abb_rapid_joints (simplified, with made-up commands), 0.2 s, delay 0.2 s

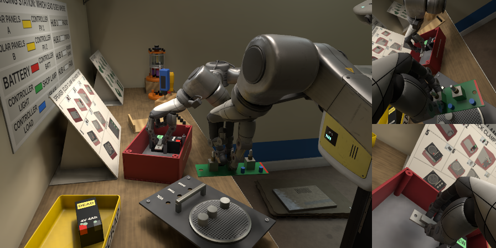R joints 73 55 -69 126 45 -93 95, 639 -140 909, 9 -1 -100, 98 -18 9, 9, tips 17 40 133, 26 64 135, 7 66 135, -11 46 60. L joints 60 73 -26 133 106 -75 5, 491 185 1013, 0 0 -100, -34 94 0, 9, tips 17 -38 133, 26 -65 135, 7 -61 134, -11 -46 60. Torso joints 579. Base. Camera 615 645 1271, -7 -93 -36, -100 6 2
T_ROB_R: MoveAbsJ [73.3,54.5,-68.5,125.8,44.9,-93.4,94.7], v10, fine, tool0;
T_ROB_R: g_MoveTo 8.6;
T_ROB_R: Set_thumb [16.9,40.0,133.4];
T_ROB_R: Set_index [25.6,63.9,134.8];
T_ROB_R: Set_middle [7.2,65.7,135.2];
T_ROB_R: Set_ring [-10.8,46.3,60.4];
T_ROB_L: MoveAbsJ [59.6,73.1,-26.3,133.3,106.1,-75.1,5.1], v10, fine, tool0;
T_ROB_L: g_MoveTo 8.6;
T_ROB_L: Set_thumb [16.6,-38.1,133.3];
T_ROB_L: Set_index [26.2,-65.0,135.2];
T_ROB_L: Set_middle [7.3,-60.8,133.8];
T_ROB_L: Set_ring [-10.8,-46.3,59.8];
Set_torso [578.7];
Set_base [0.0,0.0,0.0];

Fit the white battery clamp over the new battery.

T_ROB_R: MoveAbsJ [69.9,65.5,-65.0,130.6,47.4,-90.3,92.1], v300, fine, tool0;
T_ROB_R: g_MoveTo 0.0;
T_ROB_R: Set_thumb [16.9,49.3,130.3];
T_ROB_R: Set_index [24.4,59.6,133.0];
T_ROB_R: Set_middle [6.5,59.2,132.4];
T_ROB_R: Set_ring [-10.8,45.9,60.5];
T_ROB_L: MoveAbsJ [59.9,73.1,-26.2,133.1,106.4,-75.3,5.1], v10, fine, tool0;
T_ROB_L: g_MoveTo 0.0;
T_ROB_L: Set_thumb [11.6,-55.0,127.2];
T_ROB_L: Set_index [22.8,-49.4,129.1];
T_ROB_L: Set_middle [7.5,-61.2,134.0];
T_ROB_L: Set_ring [-10.8,-46.2,60.1];
Set_torso [576.7];
